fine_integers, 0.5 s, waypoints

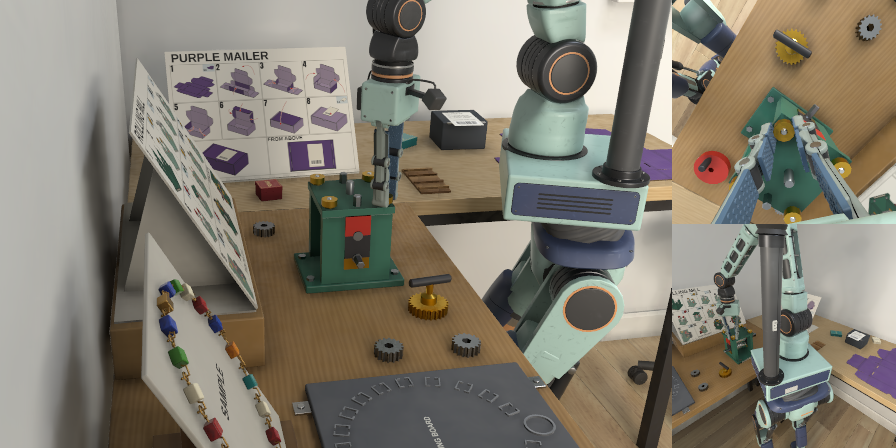R 293 211 174, 0 0 -100, 30 96 0, 24. Base. Camera 193 1386 633, 14 -90 -41, -99 -16 3
29336,21143,17359,4706,31026,-55,2443,0,0,0

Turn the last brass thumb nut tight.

29372,21224,17360,17313,26253,84,1867,3,5,1
